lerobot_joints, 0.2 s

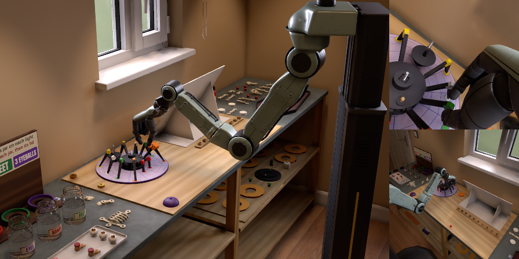R joints 19 25 102 -3 -90 5, 675 -193 91, 0 1 -100, 91 -42 -1, 8, tips 19 37 148, 21 76 150, 8 52 90, -13 49 79. Torso joints 548. Base. Camera 281 1857 979, 9 -92 -37, -100 -10 1
{"j1.pos": 18.7, "j2.pos": 24.8, "j3.pos": 101.6, "j4.pos": -3.4, "j5.pos": -89.9, "j6.pos": 5.0, "grip.pos": 7, "thumb_x.pos": 19.2, "thumb_y.pos": 37.0, "thumb_z.pos": 148.0, "index_x.pos": 21.0, "index_y.pos": 76.0, "index_z.pos": 149.9, "middle_x.pos": 8.3, "middle_y.pos": 52.1, "middle_z.pos": 89.9, "ring_x.pos": -13.3, "ring_y.pos": 48.6, "ring_z.pos": 79.3, "t1.pos": 548.3, "forward.pos": 0.0, "left.pos": 0.0, "turn_left.pos": 0.0}

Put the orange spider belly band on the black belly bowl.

{"j1.pos": 18.7, "j2.pos": 24.4, "j3.pos": 101.3, "j4.pos": -3.4, "j5.pos": -89.1, "j6.pos": 5.1, "grip.pos": 4, "thumb_x.pos": 19.2, "thumb_y.pos": 40.0, "thumb_z.pos": 148.0, "index_x.pos": 21.0, "index_y.pos": 72.0, "index_z.pos": 149.9, "middle_x.pos": 8.2, "middle_y.pos": 52.0, "middle_z.pos": 89.9, "ring_x.pos": -13.3, "ring_y.pos": 48.6, "ring_z.pos": 79.3, "t1.pos": 548.4, "forward.pos": 0.0, "left.pos": 0.0, "turn_left.pos": 0.0}
